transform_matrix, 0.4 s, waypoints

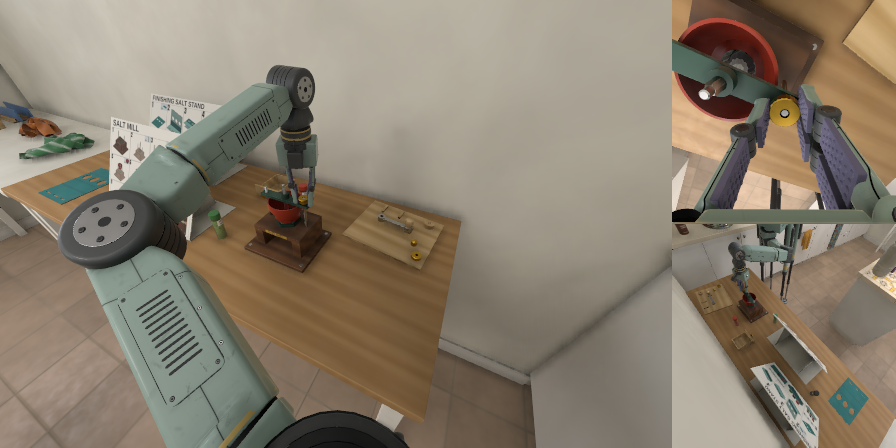R 770 87 179, 1 -1 -100, -2 -100 1, 25. Base. Camera 241 1 533, 76 0 -65, 1 -100 0
matrix: 1.000 -0.022 0.010 0.770 -0.022 -1.000 -0.008 0.087 0.010 0.008 -1.000 0.179; gripper: 0.025
base: 0.000 0.000 0.000

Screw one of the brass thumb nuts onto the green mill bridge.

matrix: 0.642 -0.767 0.011 0.770 -0.767 -0.642 -0.006 0.087 0.012 -0.005 -1.000 0.180; gripper: 0.000
